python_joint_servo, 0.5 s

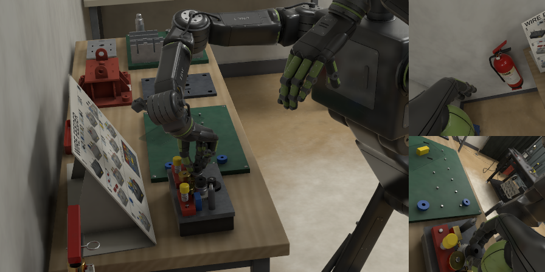R joints 97 20 -109 74 -59 106 33, 446 -141 967, 1 2 -100, -94 -33 -1, 17, tips 15 32 124, 24 62 125, 6 65 125, -10 43 56, -22 42 51. L joints 128 54 -79 113 95 -100 60, 403 212 1278, 0 0 -100, -100 0 0, 96, tips 15 12 123, 21 -106 124, 4 -106 125, -13 -107 122, -28 -104 102. Torso joints 446. Base. Camera 1109 1028 1766, -45 -76 -47, -85 53 -4
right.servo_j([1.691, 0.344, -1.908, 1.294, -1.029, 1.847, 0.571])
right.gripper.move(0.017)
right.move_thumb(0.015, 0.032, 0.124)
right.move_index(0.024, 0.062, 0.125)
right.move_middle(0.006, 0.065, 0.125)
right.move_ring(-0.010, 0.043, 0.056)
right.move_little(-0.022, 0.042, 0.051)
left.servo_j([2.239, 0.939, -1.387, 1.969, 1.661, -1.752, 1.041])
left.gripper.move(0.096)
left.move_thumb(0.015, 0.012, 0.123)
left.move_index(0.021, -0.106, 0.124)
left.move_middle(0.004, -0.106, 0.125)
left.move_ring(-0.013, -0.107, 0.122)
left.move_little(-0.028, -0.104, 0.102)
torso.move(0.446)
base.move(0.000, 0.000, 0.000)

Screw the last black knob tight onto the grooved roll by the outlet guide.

right.servo_j([1.690, 0.652, -1.890, 1.464, -0.791, 1.350, 1.426])
right.gripper.move(0.002)
right.move_thumb(0.016, 0.042, 0.121)
right.move_index(0.023, 0.058, 0.124)
right.move_middle(0.006, 0.058, 0.123)
right.move_ring(-0.011, 0.042, 0.056)
right.move_little(-0.021, 0.041, 0.051)
left.servo_j([2.237, 0.939, -1.388, 1.969, 1.660, -1.750, 1.041])
